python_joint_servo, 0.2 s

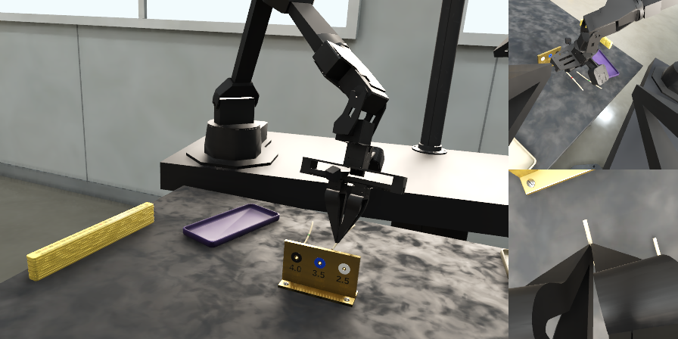R joints 43 27 95 160 -50 67, 442 -186 845, 28 -9 -95, -21 -98 3, 1. L joints 61 -10 116 43 7 137, 283 39 1107, 38 -85 -37, -91 -42 3, 66. Camera 1075 -161 1130, -93 -23 -29, -26 97 4
right.servo_j([0.750, 0.472, 1.663, 2.801, -0.881, 1.161])
right.gripper.move(0.001)
left.servo_j([1.056, -0.170, 2.024, 0.755, 0.126, 2.393])
left.gripper.move(0.066)

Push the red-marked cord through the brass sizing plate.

right.servo_j([0.711, 0.480, 1.608, 2.813, -0.898, 1.069])
right.gripper.move(0.000)
